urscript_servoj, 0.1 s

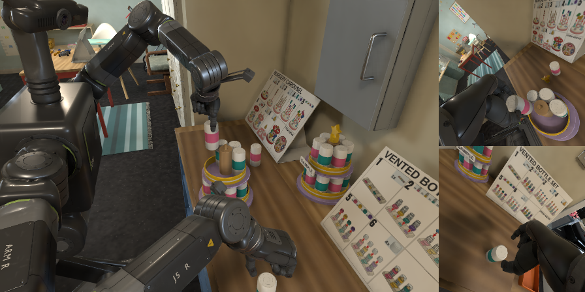R joints 82 84 -77 119 66 -61 41, 457 -377 147, 1 1 -100, 100 0 1, 36, tips 15 12 124, 15 82 125, 6 44 74, -10 40 66, -21 39 59. L joints 136 -1 -114 85 119 -108 155, 428 24 292, 0 0 -100, -8 -100 0, 22, tips 15 -21 124, 15 -71 125, 6 -45 63, -10 -42 56, -22 -42 51. Torso joints 236. Base. Camera 277 -700 675, 20 82 -53, 97 -24 -2
servoj([1.4296, 1.4643, -1.3370, 2.0722, 1.1466, -1.0573, 0.7078]) # right
rq_move(159) # right
set_thumb([0.015, 0.012, 0.124]) # right
set_index([0.015, 0.082, 0.125]) # right
set_middle([0.006, 0.044, 0.074]) # right
set_ring([-0.010, 0.040, 0.066]) # right
set_little([-0.021, 0.039, 0.059]) # right
servoj([2.3721, -0.0219, -1.9937, 1.4770, 2.0838, -1.8921, 2.7098]) # left
rq_move(197) # left
set_thumb([0.015, -0.021, 0.124]) # left
set_index([0.015, -0.071, 0.125]) # left
set_middle([0.006, -0.045, 0.063]) # left
set_ring([-0.010, -0.042, 0.056]) # left
set_little([-0.022, -0.042, 0.051]) # left
set_torso([0.236])
set_base([0.000, 0.000, 0.0000])

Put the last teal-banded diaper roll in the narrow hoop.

servoj([1.3930, 1.4612, -1.3575, 2.0707, 1.1030, -1.0153, 0.7326]) # right
rq_move(160) # right
set_middle([0.006, 0.043, 0.073]) # right
set_ring([-0.010, 0.041, 0.066]) # right
servoj([2.3285, -0.0248, -2.0135, 1.5225, 2.0593, -1.8388, 2.7613]) # left
rq_move(238) # left
set_thumb([0.017, -0.034, 0.121]) # left
set_index([0.017, -0.057, 0.122]) # left
set_ring([-0.011, -0.042, 0.056]) # left
set_little([-0.021, -0.041, 0.051]) # left
set_base([0.000, 0.000, -0.0001])
